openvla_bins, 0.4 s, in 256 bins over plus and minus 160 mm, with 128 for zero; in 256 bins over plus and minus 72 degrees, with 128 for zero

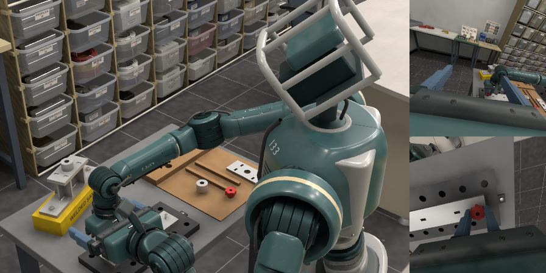R -233 282 1560, 0 84 54, -65 41 -64, 28. L -196 155 1178, -68 -22 70, 72 -40 57, 110. Base. Camera 1124, 0 -84 -54

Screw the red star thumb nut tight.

128 128 128 127 197 172 0 128 128 128 128 128 128 255 128 128 128
